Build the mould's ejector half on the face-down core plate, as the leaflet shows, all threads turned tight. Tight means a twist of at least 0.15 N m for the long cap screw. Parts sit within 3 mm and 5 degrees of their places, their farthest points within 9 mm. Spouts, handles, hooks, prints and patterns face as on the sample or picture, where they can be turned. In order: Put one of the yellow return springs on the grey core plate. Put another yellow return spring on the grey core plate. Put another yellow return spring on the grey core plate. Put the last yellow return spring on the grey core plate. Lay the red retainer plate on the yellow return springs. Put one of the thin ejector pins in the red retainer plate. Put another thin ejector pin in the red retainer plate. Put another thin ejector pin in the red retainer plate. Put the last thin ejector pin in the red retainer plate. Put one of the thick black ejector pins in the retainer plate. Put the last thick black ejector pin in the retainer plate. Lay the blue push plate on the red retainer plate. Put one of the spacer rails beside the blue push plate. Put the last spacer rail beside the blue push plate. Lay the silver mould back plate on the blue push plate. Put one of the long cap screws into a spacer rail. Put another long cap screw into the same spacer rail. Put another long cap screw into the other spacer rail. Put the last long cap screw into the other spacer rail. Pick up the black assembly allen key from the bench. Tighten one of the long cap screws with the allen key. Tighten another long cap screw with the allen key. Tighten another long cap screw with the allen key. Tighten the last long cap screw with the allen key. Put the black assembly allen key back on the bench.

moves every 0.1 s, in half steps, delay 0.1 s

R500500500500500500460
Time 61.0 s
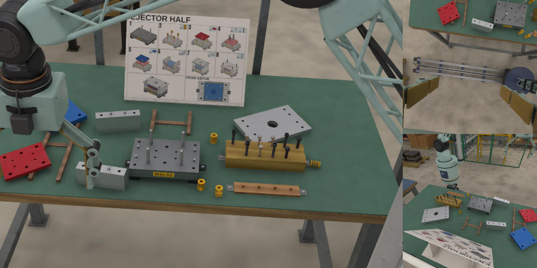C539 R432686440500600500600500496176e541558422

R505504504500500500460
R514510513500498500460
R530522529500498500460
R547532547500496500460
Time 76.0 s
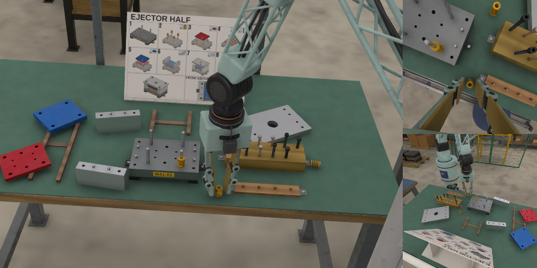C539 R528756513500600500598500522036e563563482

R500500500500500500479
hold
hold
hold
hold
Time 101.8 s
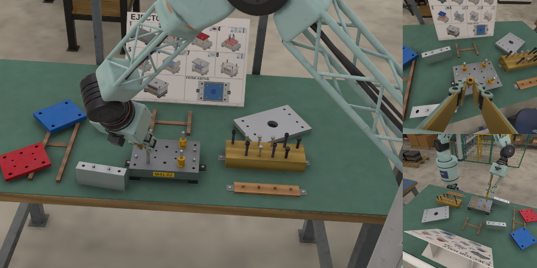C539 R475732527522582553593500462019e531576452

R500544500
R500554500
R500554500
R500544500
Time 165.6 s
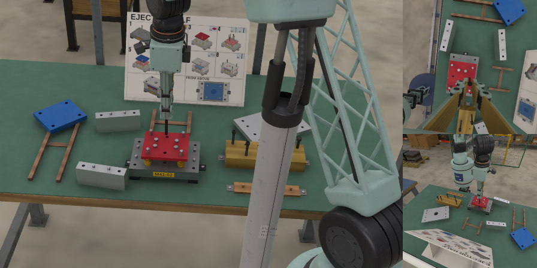C539 R489721551500600501504499600013e534548486

R502512499
R500508500
hold
hold
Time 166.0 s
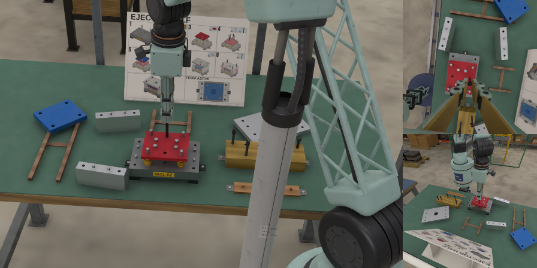C539 R489723551500600501504499600013e533549487

hold
R500508500
R500522500
R500540500
R500552500
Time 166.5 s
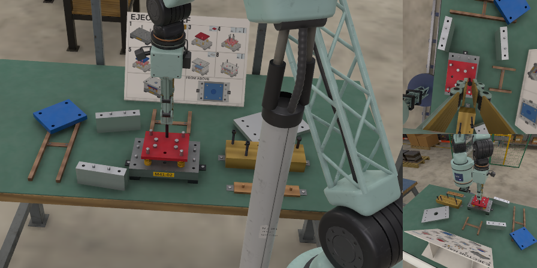C539 R489726551500600501504499600013e532551489

R500556500
R500550500
R501534497
R499522498
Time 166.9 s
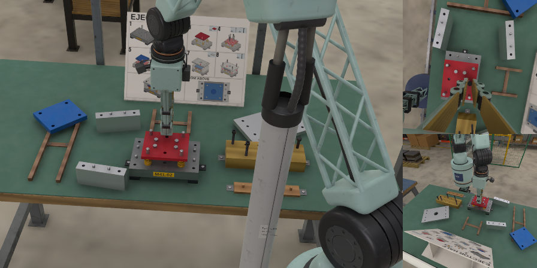C539 R489736551500600501504499600013e528556494

R500508500
hold
hold
hold
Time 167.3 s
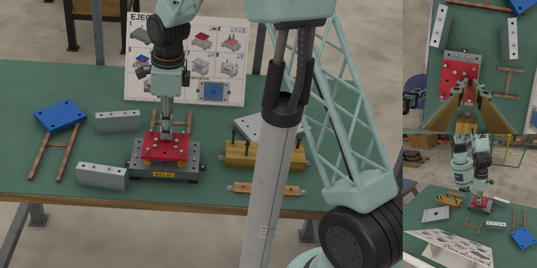C539 R489738551500600501504499600013e528556495

R500500500500500500510
hold
hold
hold
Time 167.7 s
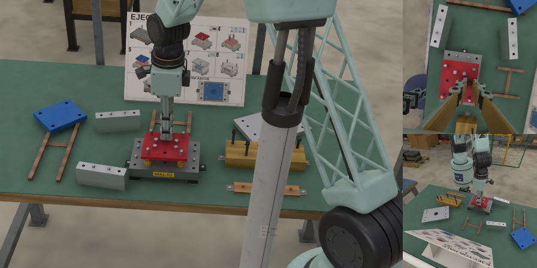C539 R489738551500600501504499600023e528556495

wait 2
R500498500
R500486500
R502472499
R513456499500502500500
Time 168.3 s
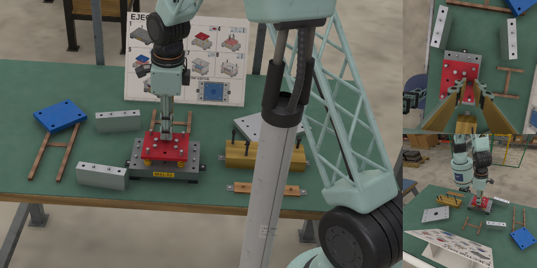C539 R489736551500600501504499600024e529555493

R531452501500504500500
R562466504500506500500
R588486505497506499500
R608500508497506499500
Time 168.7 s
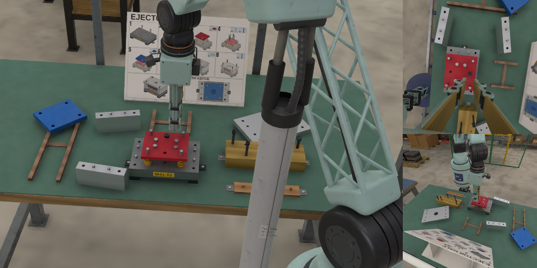C539 R501729551500600501508499600024e538549490

R617504507499508498500
R620502505499508498500
R619504506499508498500
R620504508501508497500
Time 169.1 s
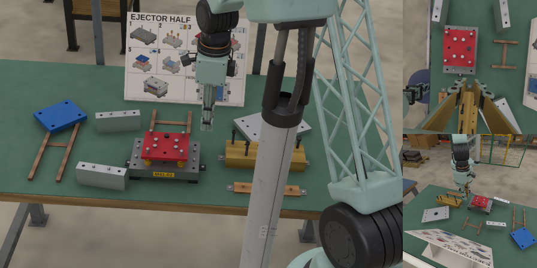C539 R525729553498600501513500599024e552546493

R620504508500508496500
R621502507500508496500
R620504508500510496500
R621504507500510496500
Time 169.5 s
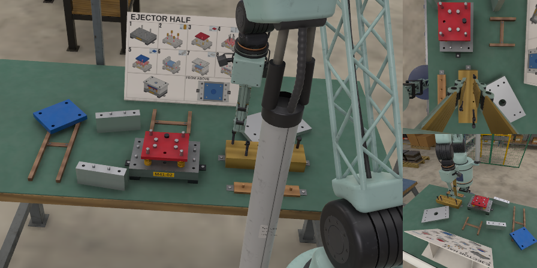C539 R549730554498600501519500598024e566544495

R621504507500508496500
R621504507500508496500
R619504506500508496500
R610512507500508496500
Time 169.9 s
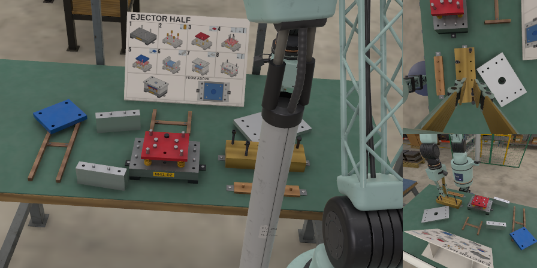C539 R571730555498600501524500597024e577544496

R598524507499506494500
R569540504499506494500
R540550502
R519544501500504496500
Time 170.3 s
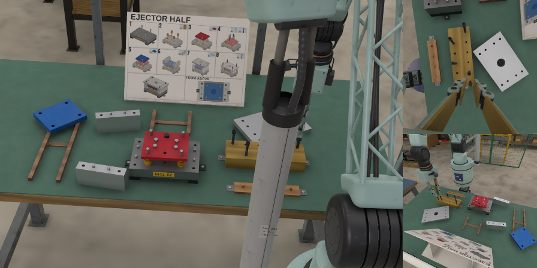C539 R589737556498600500528501596024e590548503

R505530502
R500514500
hold
hold
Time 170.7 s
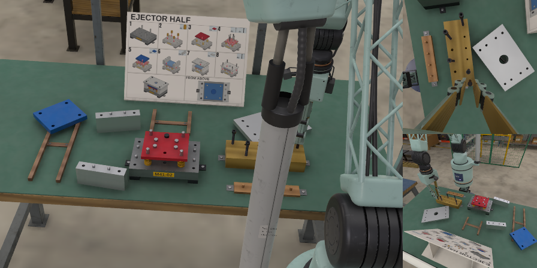C539 R590742556500600500530501596023e589550506

hold
R498500501502500499483
hold
R500500500500500500500
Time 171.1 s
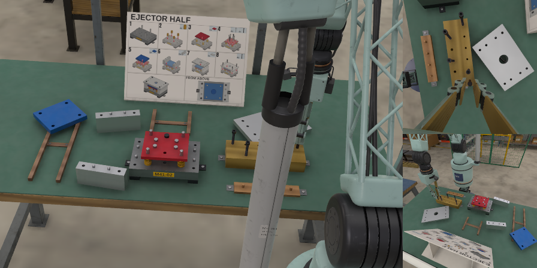C539 R589741556500600500529500596020e589550506

hold
hold
hold
R500498500
R500490500
